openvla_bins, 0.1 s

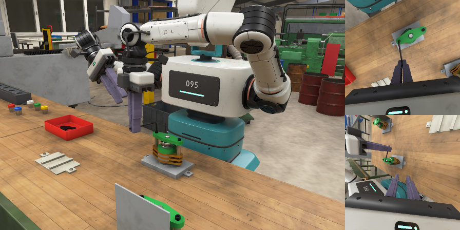R -181 -62 945, 54 82 -19, -57 52 63, 26. L -109 37 784, -4 95 30, 59 26 -76, 4. Base. Camera 418, 2 -95 -32

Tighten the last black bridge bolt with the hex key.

128 128 128 128 128 128 51 126 127 132 128 141 133 0 128 128 128
